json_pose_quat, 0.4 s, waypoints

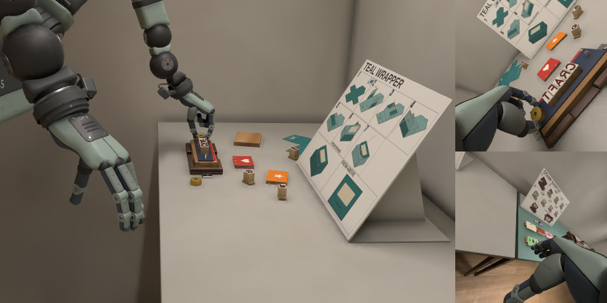R 483 -380 175, 0 0 -100, 94 -34 0, 81, tips 13 -10 103, 18 89 104, 3 90 105, -11 90 102. L 421 379 45, -1 0 -100, -96 -27 1, 5, tips 5 -27 104, 23 -53 105, 5 -37 59, -8 -35 52. Base. Camera 738 -972 461, -17 93 -31, 98 19 4
{"right": {"position": [0.483, -0.380, 0.175], "rotation": [0.002, -0.820, -0.573, 0.001], "gripper": 0.081, "thumb": [0.013, -0.010, 0.103], "index": [0.018, 0.089, 0.104], "middle": [0.003, 0.090, 0.105], "ring": [-0.011, 0.090, 0.102]}, "left": {"position": [0.421, 0.379, 0.045], "rotation": [0.003, 0.797, -0.604, -0.001], "gripper": 0.005, "thumb": [0.005, -0.027, 0.104], "index": [0.023, -0.053, 0.105], "middle": [0.005, -0.037, 0.059], "ring": [-0.008, -0.035, 0.052]}, "base": [0.000, 0.000, 0.000]}

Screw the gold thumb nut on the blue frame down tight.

{"left": {"gripper": 0.006, "thumb": [-0.001, -0.026, 0.104], "index": [0.028, -0.054, 0.105]}}
